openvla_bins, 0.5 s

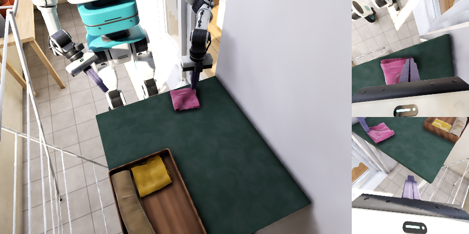R -322 -126 973, 55 73 41, -62 68 -40, 0. L 85 -148 1024, -2 60 80, 98 -15 14, 2. Base. Camera 784, -3 -57 -82

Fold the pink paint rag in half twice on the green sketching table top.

128 128 128 128 128 128 0 130 133 134 130 131 125 33 128 128 128
